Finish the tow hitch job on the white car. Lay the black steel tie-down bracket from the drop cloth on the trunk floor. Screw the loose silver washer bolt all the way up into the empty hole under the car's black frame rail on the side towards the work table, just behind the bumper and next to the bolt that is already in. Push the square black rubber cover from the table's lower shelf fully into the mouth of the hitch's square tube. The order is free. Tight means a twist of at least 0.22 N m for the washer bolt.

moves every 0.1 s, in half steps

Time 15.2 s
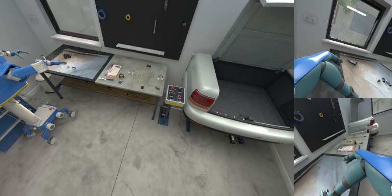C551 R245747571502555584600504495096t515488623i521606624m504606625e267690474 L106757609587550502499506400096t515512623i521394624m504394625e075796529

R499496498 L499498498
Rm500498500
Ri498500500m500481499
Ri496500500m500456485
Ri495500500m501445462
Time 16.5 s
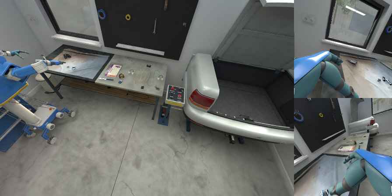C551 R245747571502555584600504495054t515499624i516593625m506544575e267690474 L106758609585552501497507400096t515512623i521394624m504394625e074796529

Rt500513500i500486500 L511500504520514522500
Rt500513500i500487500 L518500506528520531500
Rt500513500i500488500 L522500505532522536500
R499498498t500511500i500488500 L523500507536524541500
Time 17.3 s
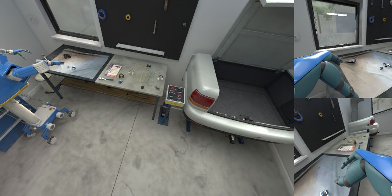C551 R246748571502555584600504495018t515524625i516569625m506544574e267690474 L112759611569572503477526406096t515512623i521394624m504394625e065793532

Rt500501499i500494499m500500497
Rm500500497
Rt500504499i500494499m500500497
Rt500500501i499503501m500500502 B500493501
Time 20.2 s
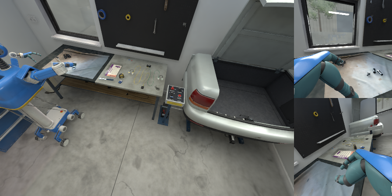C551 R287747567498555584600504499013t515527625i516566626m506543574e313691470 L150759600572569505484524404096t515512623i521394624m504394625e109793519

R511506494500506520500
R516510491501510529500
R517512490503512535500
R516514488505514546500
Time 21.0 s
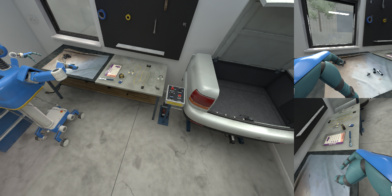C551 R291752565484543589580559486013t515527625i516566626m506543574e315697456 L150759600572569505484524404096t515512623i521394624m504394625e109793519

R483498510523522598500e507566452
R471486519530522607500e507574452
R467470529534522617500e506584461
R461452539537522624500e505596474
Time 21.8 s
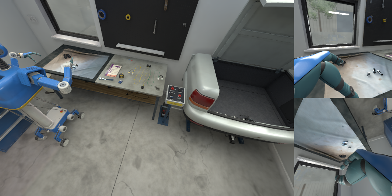C551 R282734578500474596438575521013t515527625i516566626m506543574e316732448 L150759600572569505484524404096t515512623i521394624m504394625e109794520

R504408562538510656500
R510422567534506659500
R510442574526502660500
R502468583518498658500
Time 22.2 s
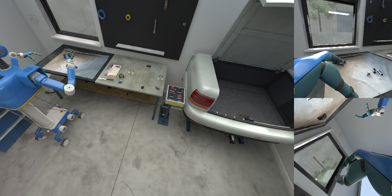C551 R285720591537472589407480532013t515527625i516566626m506543574e312753462 L150759600572569505484524404096t515512623i521394624m504394625e109793519

R482492593508492651500
R452516603497486647500e440576641
R415532608487482637500e435554648
R377544606474480626500e431530648
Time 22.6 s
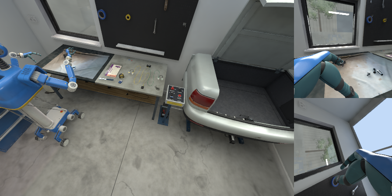C551 R278723610539513591462412528013t515527625i516566626m506543574e302767488 L150759600572569505484524404096t515512623i521394624m504394625e109793519

R341550595466476612500e424514646
R308552580457474599500e418498641
R305564563449478575500e415488628
R348600553436494535500e414486606
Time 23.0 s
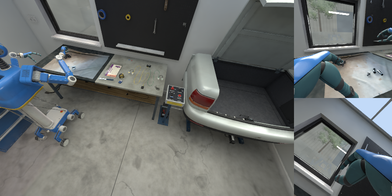C551 R244735626504551586516415550013t515527625i516566626m506543574e287769514 L150759600572569505484524404096t515512623i521394624m504394625e109793519

R397640546423504497500e416492585
R429656532420504472500e417494569
R434646512422498466500e421494558
R434624492429492465500e427490549
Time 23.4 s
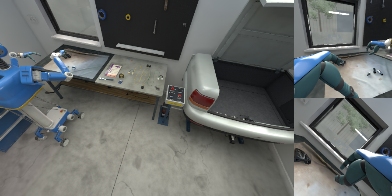C551 R227764632511585551511448585013t515527625i516566626m506543574e272767528 L150759600572569505484524404096t515512623i521394624m504394625e109793519

R436602478436488468500e432488543
R443582470444486472500e441488534
R451566467452484476500e447490527
R459550468460486480500e455490521
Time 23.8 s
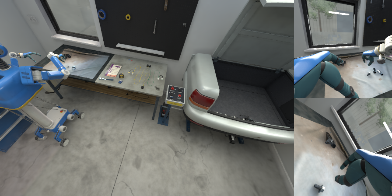C551 R216782626526595518496482598013t515527625i516566626m506543574e260765535 L150759600572569505484524404096t515512623i521394624m504394625e109793519

R470534473468488484500e465490516
R479522478477490489500
R489510486488494494500
R497502492
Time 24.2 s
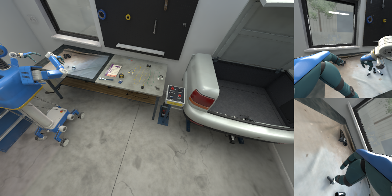C551 R212788622534594504489500599013t515527625i516566626m506543574e255764538 L150759600572569505484524404096t515512623i521394624m504394625e109793519

hold
R502496499500500500500
hold
hold
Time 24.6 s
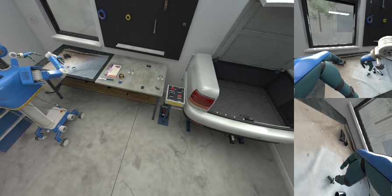C551 R212788621534594504489500599013t515527625i516566626m506543574e255764538 L150759600572569505484524404096t515512623i521394624m504394625e109793519

R506508498t500502500i500499500
R510518497
R518536497
R522546499
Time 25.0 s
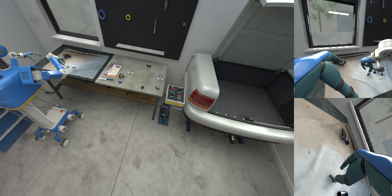C551 R213792621534594504489500599011t515528625i516565626m506543574e255765536 L150759600572569505484524404096t515512623i521394624m504394625e109793519

R524552499i499499500
R524550499
R519540499
R514532499
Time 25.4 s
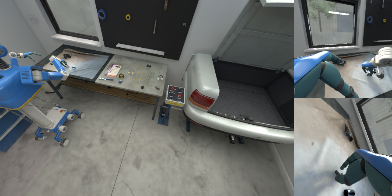C551 R217802622534594504489500599011t515528625i515565626m506543574e257769533 L150759600572569505484524404096t515512623i521394624m504394625e109793519

R509518498
R506512498
hold
R503500498
Rt500506500i501494500
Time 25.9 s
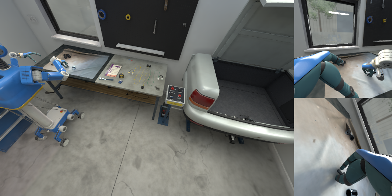C551 R218804622534594504489500599011t515529625i515565626m506543574e258770532 L150759600572569505484524404096t515512623i521394624m504394625e109793519

hold
Rt500506500i501494500
Rt500507500i500494500
Ri501493500
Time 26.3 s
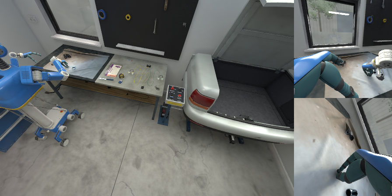C551 R218804622534594504489500599001t515535625i516559626m506543574e258770532 L150759600572569505484524404096t515512623i521394624m504394625e109793519

Rt500506499i501493499
Rt501506497i502492497
Rt501512495i502487495m500500497
Rt502517493i503483492
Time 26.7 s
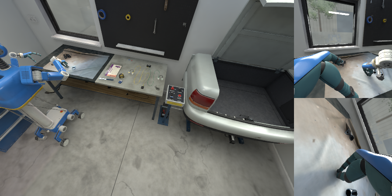C551 R218804622534594504489500599000t515537624i516556626m506544573e258770532 L150759600572569505484524404096t515512623i521394624m504394625e109793519

Rt502517494i503484493m500500497
Rm500500497
Rm500500497
Ri502484494m500500497
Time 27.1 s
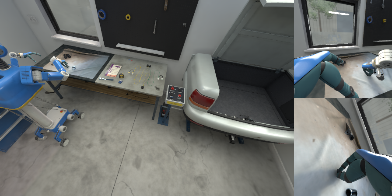C551 R218804622534594504489500599000t515537624i517556626m506544569e258770532 L150759600572569505484524404096t515512623i521394624m504394625e109793519

hold
R500496497m500500497 L502498499
R502490499 L503498500501502502500
R502478499t503516494m500500497 L509502508502506506500
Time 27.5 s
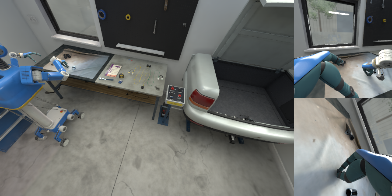C551 R218804622534594504489500599000t515537624i517556626m506544566e258770532 L150759600572569505484524404096t515512623i521394624m504394625e109793519

R502460499t503511497i501488496m500500497 L517504522502510513500
R504446492501496502500t502507498i500492497m500501498 L525512541503518525500
R514436482502490506500 L534520557505526534500
R529436466503482510500 L544526569508532541500
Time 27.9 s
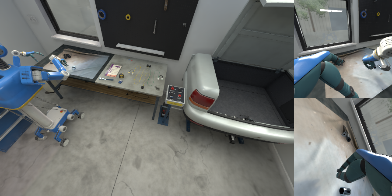C551 R219795621533594505486499599000t516536625i516556626m507545563e261768533 L153762607562578499470523407096t515512623i521394624m504394625e107789528

R547438445505472516500t501509497 L550528575509536546500
R562442426505462521500 L554528579510536547500
R573444414506456525500t502511497i502490497 L554528579510536547500
R578446407507452527500t502512496i502488496 L554528579510538547500
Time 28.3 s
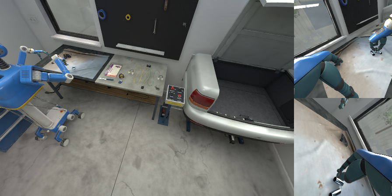C551 R229785609519597514465493593000t516537624i516556626m507545563e278771521 L162769622536593492444515419096t515512623i521394624m504394625e107777545

R579446404507450527500t502514495i502487495 L553530578510538547500
R579446404507450527500t502515495i502485494m500500499 L552532576511534544500
R579446404509448528500t502517494i503484493 L549534576510532540500
R580448406509450528500i503484494 L545536571507526532500
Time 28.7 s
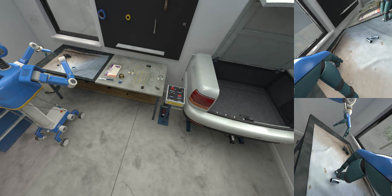C551 R242775592496597522439480577000t516537624i516556625m507545563e296770500 L170776637505600493424499435096t515512623i521394624m504394625e115762560

R579448409509450528500 L542538566505518524500
R574450415507452527500t502516494 L537540557505510514500
R566454424506456525500 L530536547
R551460437505464521500 L521530535
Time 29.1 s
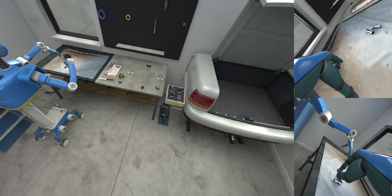C551 R255766576473594523424465554000t516537624i517556626m507545563e303767484 L176783649493600495419491442096t515512623i521394624m504394625e126753567

R537472455504474515500 L513520525
R520482473502486509500 L507512512
hold
Rt501511497i501488496 L500498500
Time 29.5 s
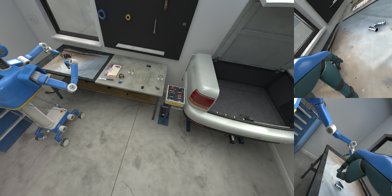C551 R260763570464591521421458544000t516537624i517556626m507545563e304767481 L178787652493600495419491442096t515512623i521394624m504394625e129750568

R499498498t501507498i500492497 L499496498500500500500
Ri501492497
Rm500500501
hold
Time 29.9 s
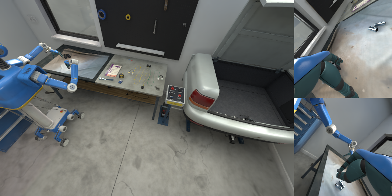C551 R260763570464591520421458544000t516536625i516556626m507545563e304767480 L179787652493600495419491442096t515512623i521394624m504394625e130750568

hold
R496496498 L498496497
L498494497
R496494498
hold
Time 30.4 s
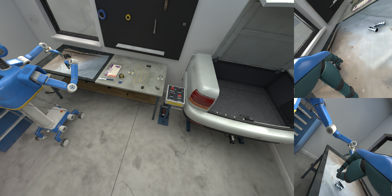C551 R260763570464591520421458544000t516537625i516557626m507545563e304767481 L179786652493600495419491442096t515512623i521394624m504394625e129750568

hold
hold
B501500500
B508499500
B522499499
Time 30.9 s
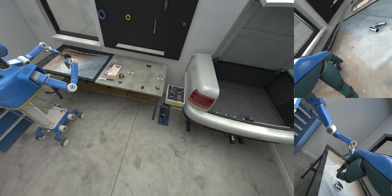C551 R260762571464591521421458544000t516537625i516557626m507545563e304767482 L179785653493600495419492442096t515512623i521394624m504394625e130750569

R500500503 L498500501 B538499499
B550499499
B558498499
B558498499
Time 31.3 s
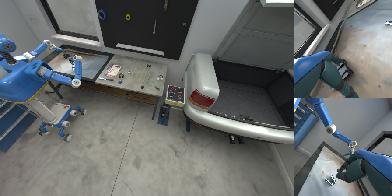C551 R266763593464591520421458545000t516537625i516557626m507545563e308767500 L184787675493600495419491442096t515512623i521394624m504394625e134750588

R498496497500498500500 B554498499
B546498499
B532499499
B515500500
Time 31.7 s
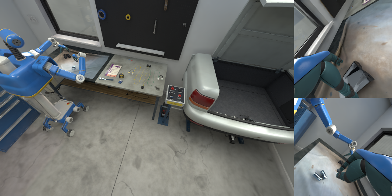C551 R270763609463591520421458545000t516537625i516557626m507545563e313767518 L189787692492600494419491442096t515512623i521394624m504394625e139750607

hold
hold
hold
hold
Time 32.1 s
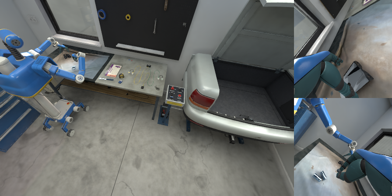C551 R269762608464591520421458544000t516537625i516557626m507545563e313767519 L188786690493600495419491442096t515512623i521394624m504394625e139750607

hold
hold
hold
hold
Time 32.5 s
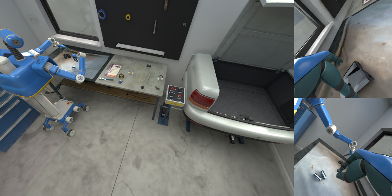C551 R270763608463591520421458544000t516537625i516557626m507545563e313767519 L188786691493600495419491442096t515512623i521394624m504394625e139750607

R498496497
hold
hold
L498508497
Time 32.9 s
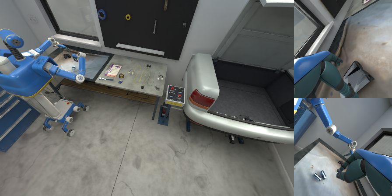C551 R270763608463591520421458544000t516537625i516557626m507545563e313767519 L188786691493600495419491442096t515512623i521394624m504394625e139750607

L498520497
L499540498
L500552500
L499558498
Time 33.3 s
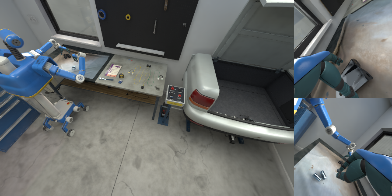C551 R270763608464591520421458544000t516537625i516557626m507545563e313767519 L189794691493600495419491442096t515512623i521394624m504394625e140752607

L496552498
L496540498
L499532498
L499524498
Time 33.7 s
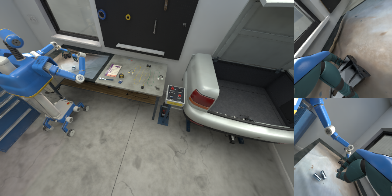C551 R270763608464591520421458544000t516537625i516557626m507545563e313767519 L188802691493600495419491442096t515512623i521394624m504394625e141754606

L499516498
hold
hold
hold
Lt500495501i500505501m500506500
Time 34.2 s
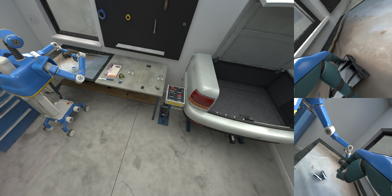C551 R270763608464591520421458544000t516537625i516557626m507545563e313767519 L189803691493600496419492442096t515512623i521394624m504394625e141755605

Lt500489501i500512501m500512500
Lt500488501i500513501m500513501
L495502496t500497500i500501500m500506501
Lt500501500i500497500m500506500
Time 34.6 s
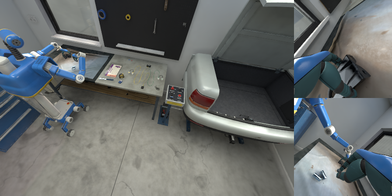C551 R270763608463591520421458544000t516537625i516557626m507545563e313767519 L189803691493600496419492442088t515505624i521402625m504402625e141755605

hold
Lm500506500
Lt500491501i500506501m500503501
Lt500475502i499516502m500508501
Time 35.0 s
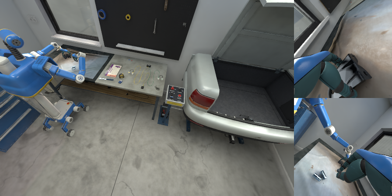C551 R270763608463591520421458544000t516537625i516557626m507545563e313767519 L189804691493600496419492442087t515505624i521401625m504403625e141755605

Lt502460498i499525501m500514500
Lt502457496i499528501m500516500
Lm500516499
Li499529500m500517499
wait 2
L495500496
L495496496
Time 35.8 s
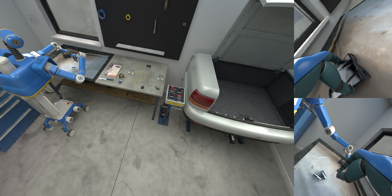C551 R270763608463591520421458544000t516537625i516557626m507545563e313767519 L189803691493600496419492442081t515499625i521402625m504403625e141755605

L495486496
L496474498
L496454498
L498436497
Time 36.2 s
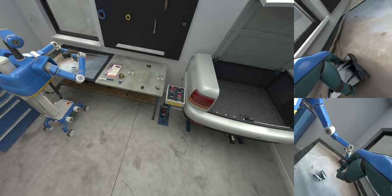C551 R270763608463591520421458544000t516537625i516557626m507545563e313767519 L188800691493600495419491442081t515499625i521402625m504403625e140754606

L495428486
L489426476
L478434457
L470442440
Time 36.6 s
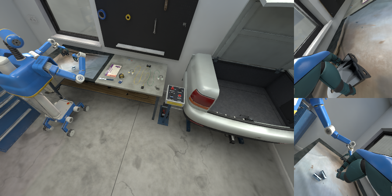C551 R270763608463591520421458544000t516537625i516557626m507545563e313767519 L187788687493600495419491442081t515499625i521402625m504403625e135755605

L461452422
L457458410
L453464400
L452466399
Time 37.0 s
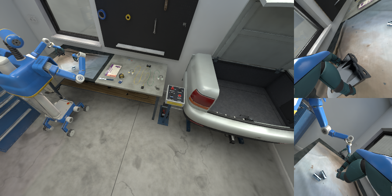C551 R270763608463591520421458544000t516537625i516557626m507545563e313767519 L179781672493600496419492442081t515499625i521402625m504403625e123764598

L452466399
L452468399
L453466400
L452466399
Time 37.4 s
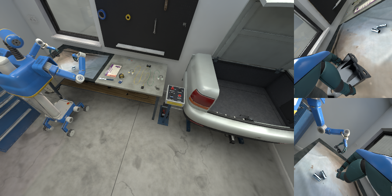C551 R270763608463591520421458544000t516537625i516557626m507545563e313767519 L171775653493600496419492442081t515499625i521402625m504403625e112770589

L454466402e432502459
L455468406e416486458
L459472418e418474464
L467476432e439482468
